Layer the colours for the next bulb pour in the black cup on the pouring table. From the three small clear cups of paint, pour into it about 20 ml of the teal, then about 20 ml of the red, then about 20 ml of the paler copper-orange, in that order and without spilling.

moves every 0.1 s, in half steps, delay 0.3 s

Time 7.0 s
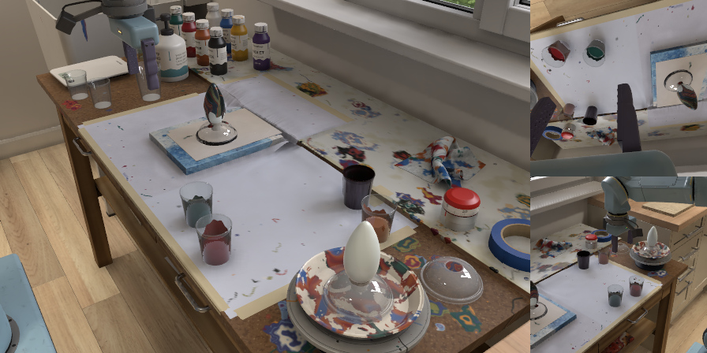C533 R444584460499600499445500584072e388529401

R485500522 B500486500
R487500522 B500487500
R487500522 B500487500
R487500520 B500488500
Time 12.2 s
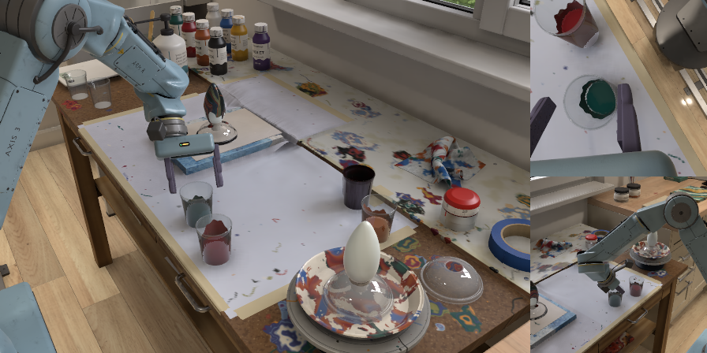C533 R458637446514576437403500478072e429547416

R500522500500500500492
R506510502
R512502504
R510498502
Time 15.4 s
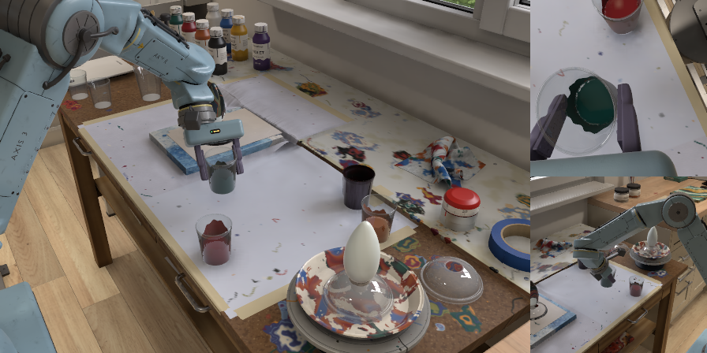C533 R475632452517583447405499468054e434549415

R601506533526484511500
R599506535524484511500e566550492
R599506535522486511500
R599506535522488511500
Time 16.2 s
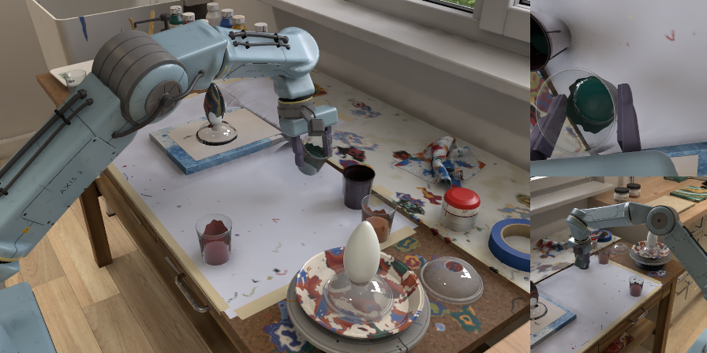C533 R518634467510598483415500448054e459567413

R516500508
R504502504500498500500
hold
hold
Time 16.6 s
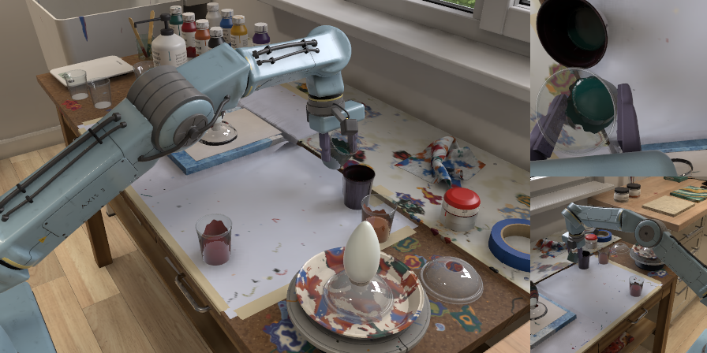C533 R528635471508599488416500446054e466582420

hold
hold
hold
hold
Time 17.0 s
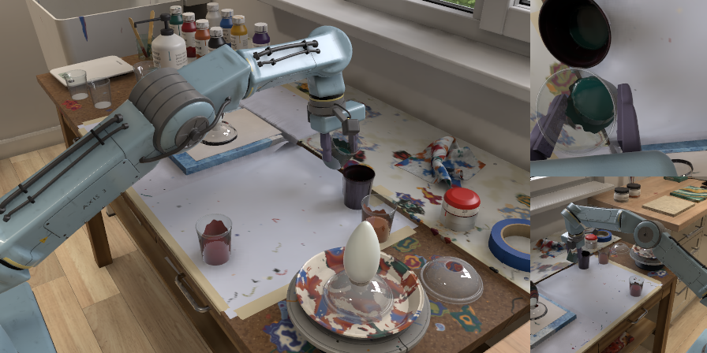C533 R529635471508599488416500445054e466583420

hold
hold
R500496498512500508500
R500494498524500515500
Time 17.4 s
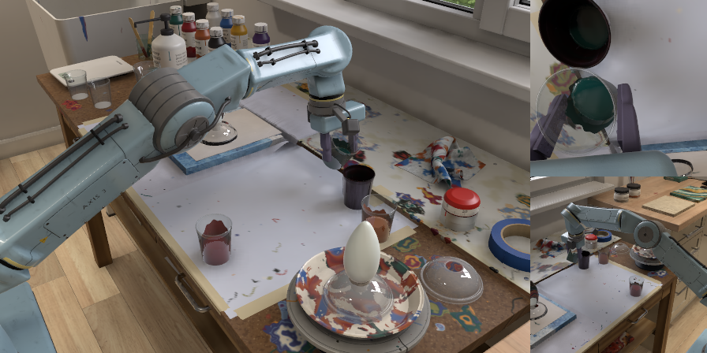C533 R529635471508599488416500445054e466583420

R502494496529500517500
R500496498527500517500
R502494496527500519500
R504494496529500519500
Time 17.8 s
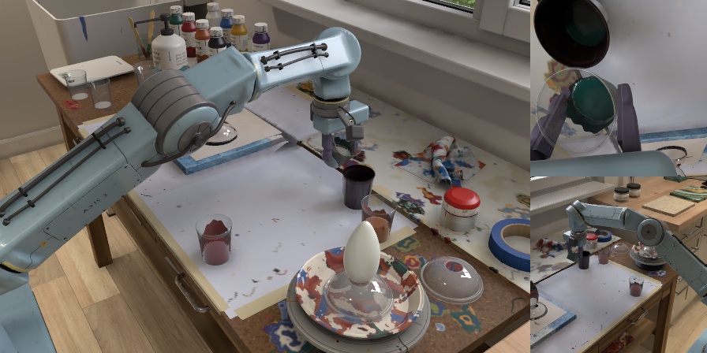C533 R529634471500600500416500445054e468582417

R504494494529500517500
R504494494529500517500
R504496494529500519500
R504498494529500519500
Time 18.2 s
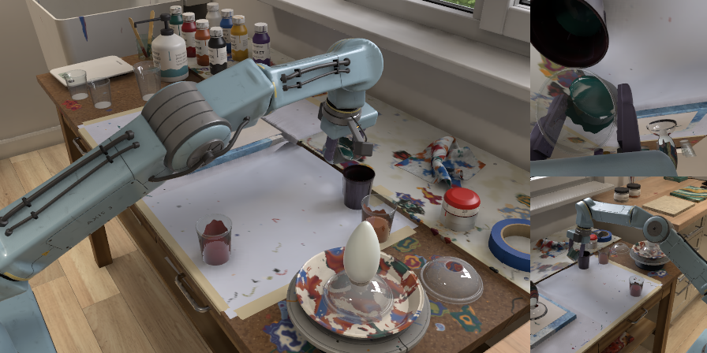C533 R529633470486597520416500445054e472583409

R502496496529500519500
R502496498527500517500
R502496498520500513500
R502494498514500510500
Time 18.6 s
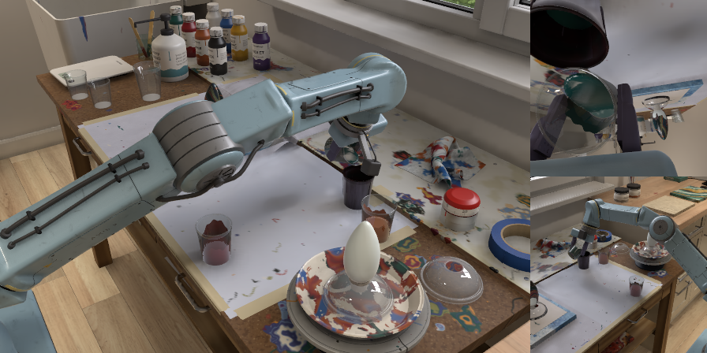C533 R530632469473588540417500445054e477586400

hold
hold
hold
hold
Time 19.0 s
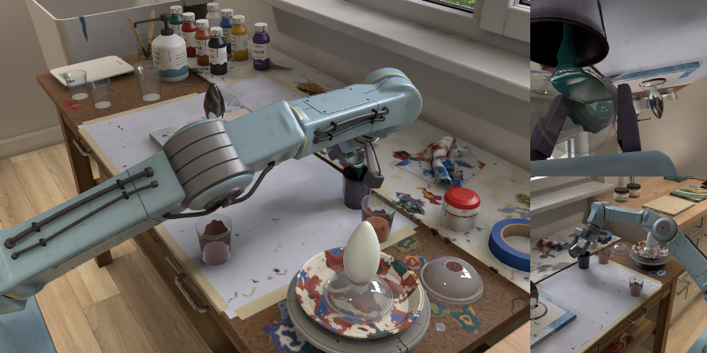C533 R530631469466578552417500445054e480590395

hold
hold
hold
hold
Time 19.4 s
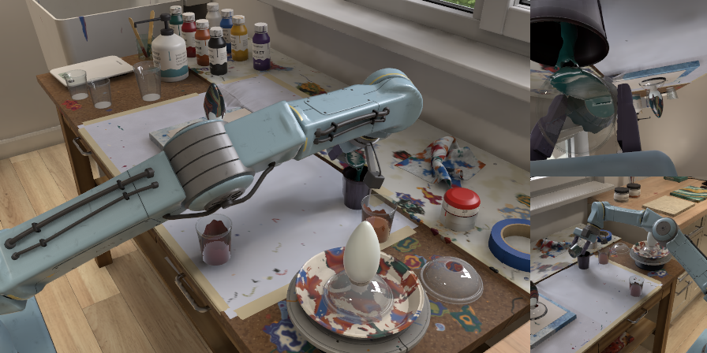C533 R530631469466578552417500445054e480590395

hold
hold
hold
hold
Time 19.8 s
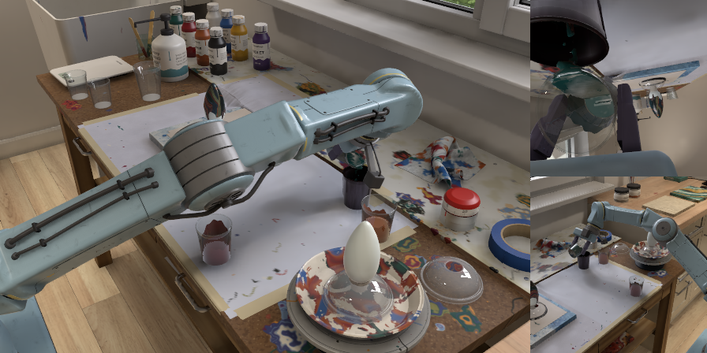C533 R530631469466578552417500445054e480590395

hold
hold
hold
hold
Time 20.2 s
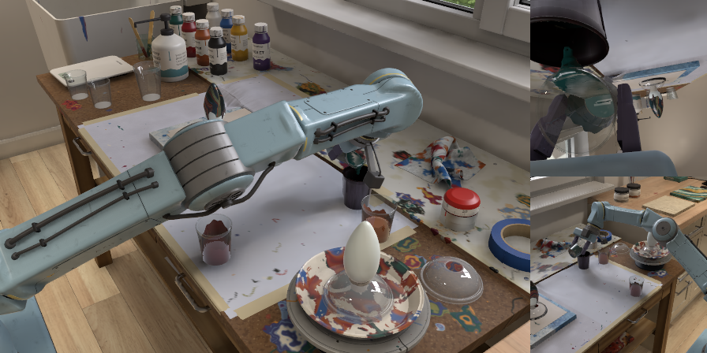C533 R530631469466578552417500445054e480590395

hold
R500500500498500498500
R498504500488500492500
R498506502478500485500
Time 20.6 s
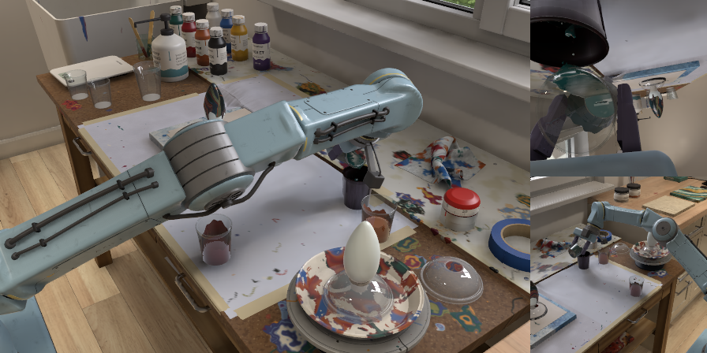C533 R530631469466578552417500445054e480590395

R498504504471500481500
R496504506469500481500
R496504506469500481500
R496504506469500479500
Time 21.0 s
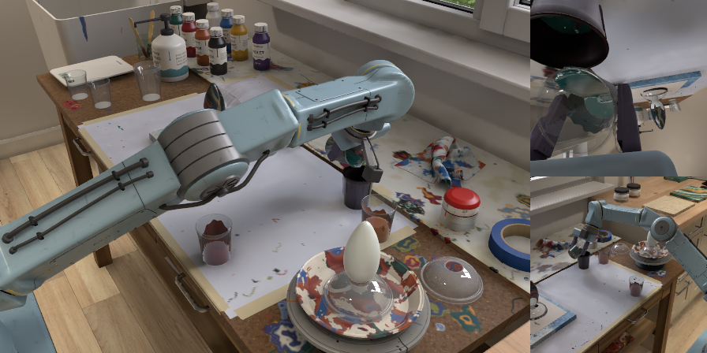C533 R530632469472586542417500445054e479588398

R496504506471500479500
R496504504471500481500
R498506504469500481500
R498506504469500481500
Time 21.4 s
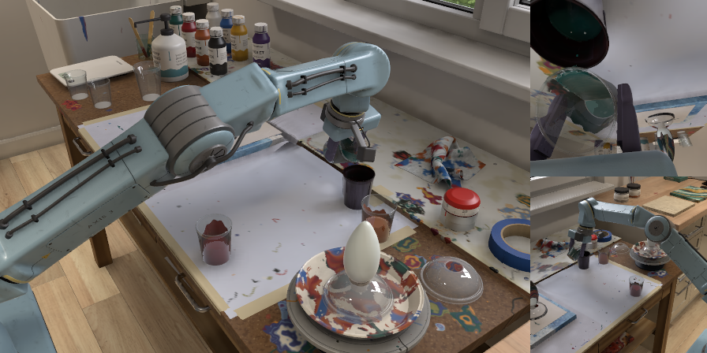C533 R529633470486597521416500445054e473583406

R498504504471500481500
R498504502473500483500e483504533
R498502502484500488500
hold
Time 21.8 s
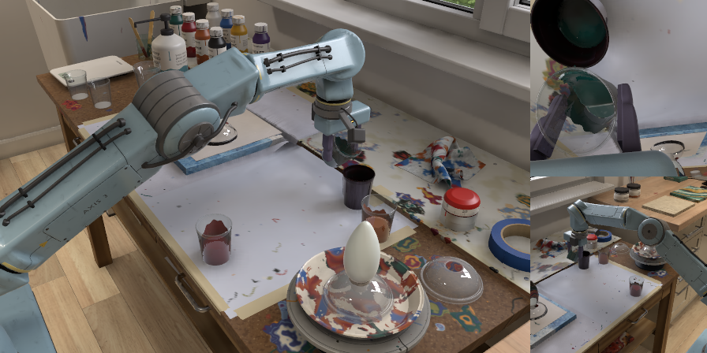C533 R528634471501600498416500445054e468582415

hold
R500500500500500500500
hold
hold
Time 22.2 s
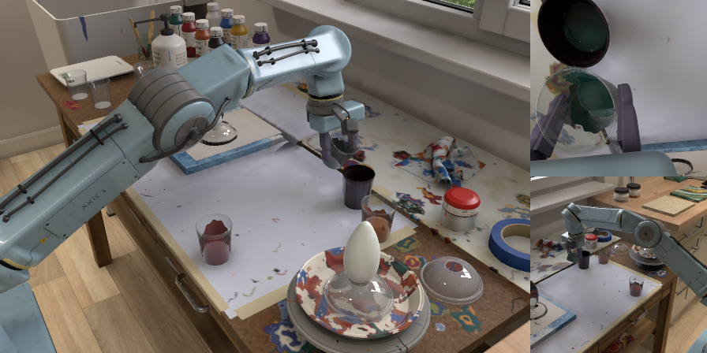C533 R528635471508599489416500445054e466582420

hold
hold
hold
hold
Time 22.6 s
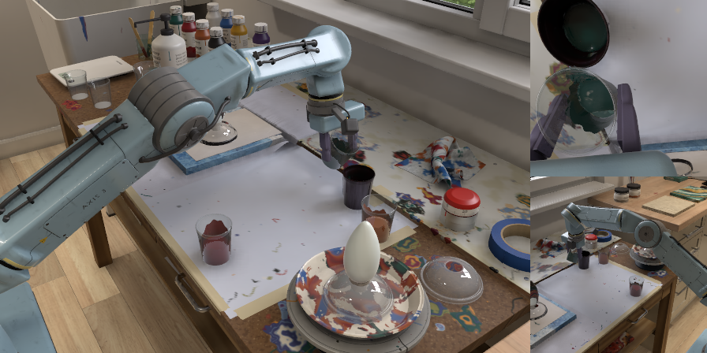C533 R528635471508599488416500445054e466582420

hold
hold
hold
hold
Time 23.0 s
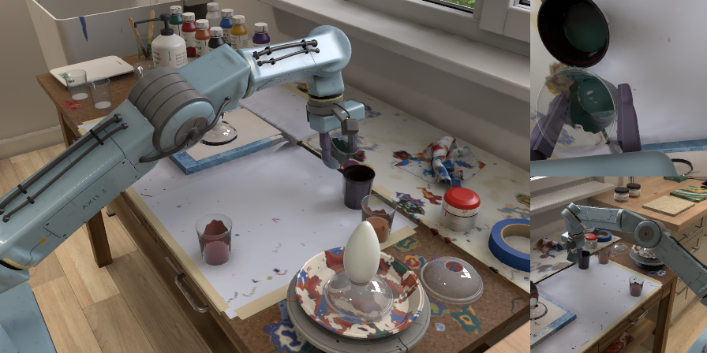C533 R528635471508599488416500445054e466582420

R502498498512500508500
R502496498522500515500
R502494496527500517500
R502496498529500517500
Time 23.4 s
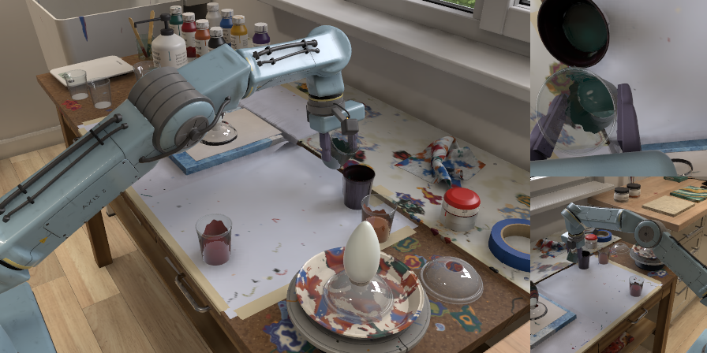C533 R528635472507599490416500445054e466582420

R504494496529500519500
R504496496529500519500
R502496496529500519500
R504494494529500517500
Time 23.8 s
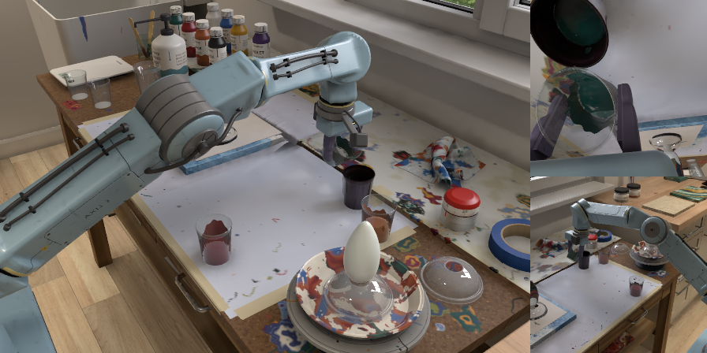C533 R529634471494599510416500445054e470582412

R504496494529500517500
R504496494527500519500
R504496494527500519500
R502498496527500517500
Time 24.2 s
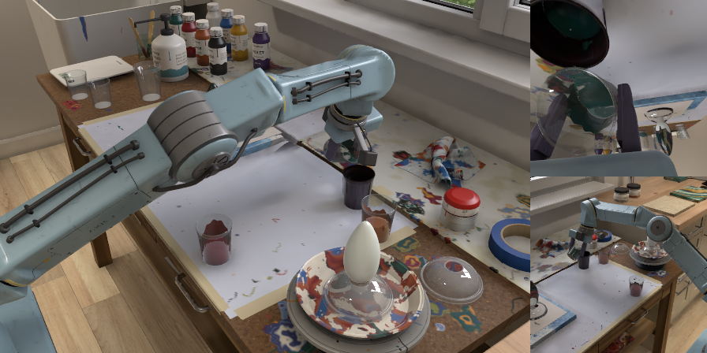C533 R529632470480593531416500445054e475584404

R500496498522500513500
R500496500514500510500
hold
hold
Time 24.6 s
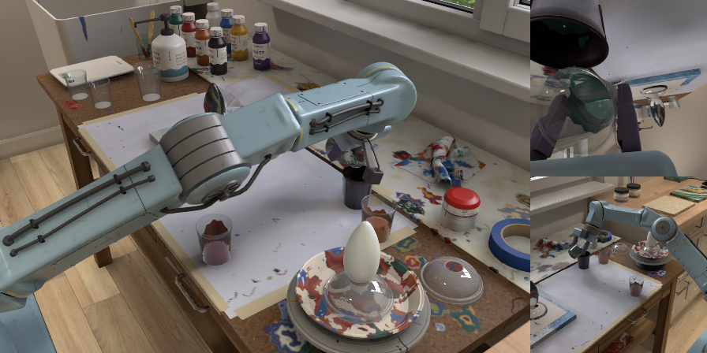C533 R530631469468582548416500445054e479588397

R500500500
hold
hold
hold
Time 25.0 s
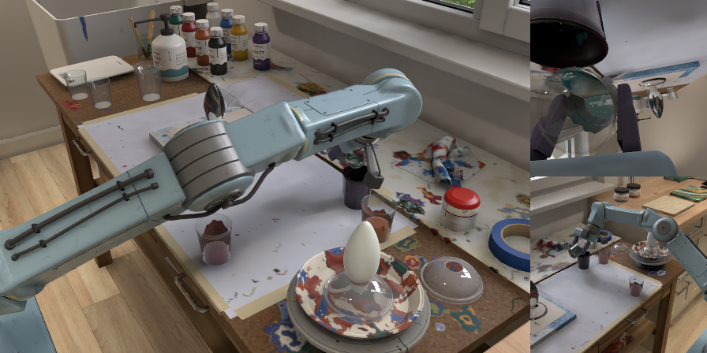C533 R530631469466579552416500445054e480590395

hold
hold
hold
hold
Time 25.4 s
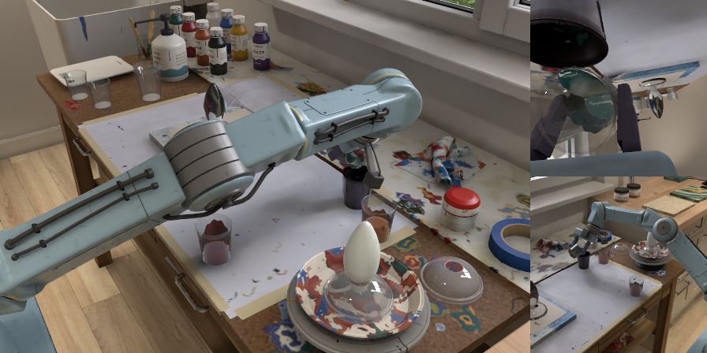C533 R530631469466579552416500445054e480590395

R500502502488500492500
R498506502476500485500
R496504506471500481500
R498504504471500479500
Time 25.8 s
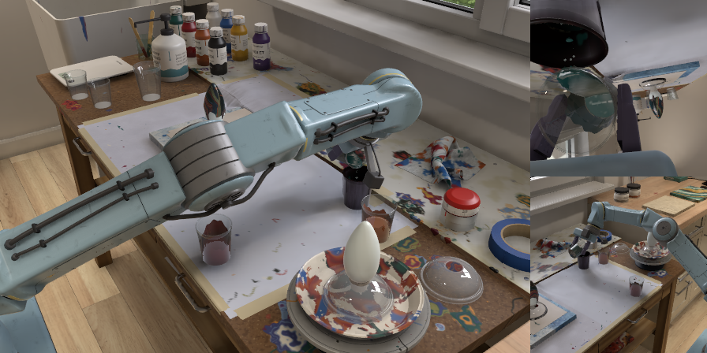C533 R530631468466579551416500445054e480590395

R496504506469500479500
R496504506469500481500
R496506506469500481500
R496504504471500481500
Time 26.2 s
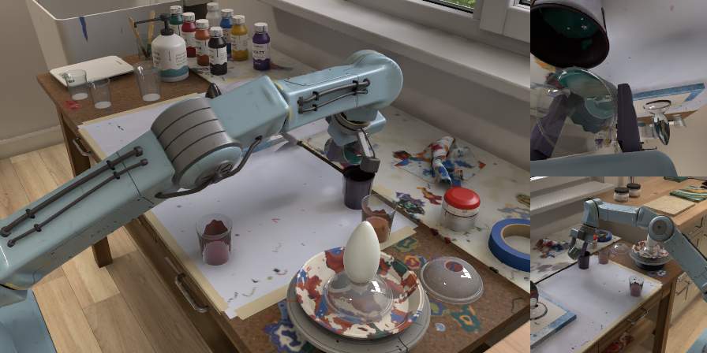C533 R529632470479592532416500445054e476585401

R498504504471500481500
R498506504469500481500
R498506504469500481500
R498504502473500481500
